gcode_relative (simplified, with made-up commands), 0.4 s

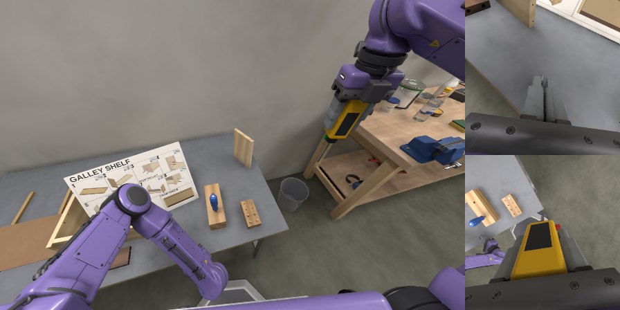R 432 -291 520, 1 0 -100, -12 -99 0, 46. L 308 171 18, 57 59 -57, 72 -69 0, 7. Base. Camera 129 -7 761, 67 -5 -74, -8 -100 0

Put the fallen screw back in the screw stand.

T1 G91 G1 X0.0 Y0.0 Z0.0 A0.0 B0.0 C0.0 S36.2
T2 G91 G1 X0.1 Y0.7 Z5.0 A0.2 B0.0 C0.0 S4.0
